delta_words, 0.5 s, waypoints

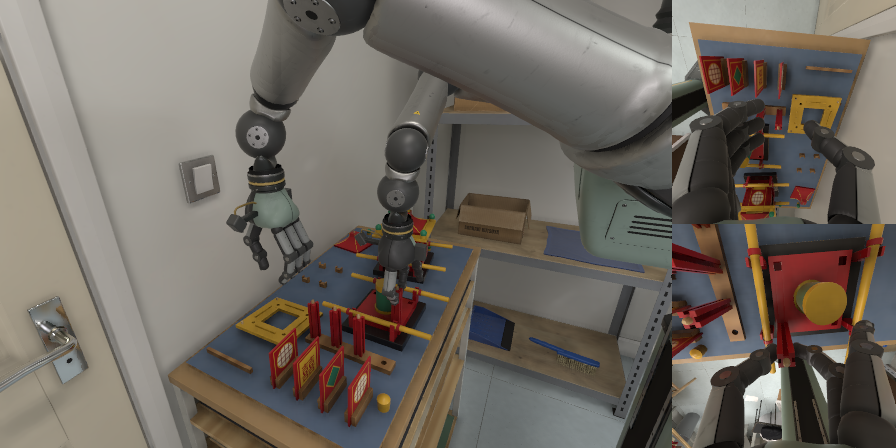R 110 431 624, 2 100 4, 51 -5 86, 10, tips 0 -13 144, 23 84 143, 0 15 145, -23 84 143. L -121 307 549, 0 100 0, -86 0 50, 45, tips 0 32 145, 23 -30 147, 0 -30 147, -23 -30 147. Base. Camera 556, -2 39 92, 100 5 0

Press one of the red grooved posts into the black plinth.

R down 12 tipaway 0 close 10t500527485i500504497m500460473r500500500 L right 0 open 1t500499500i500500500m500500500r500500500 B500500500
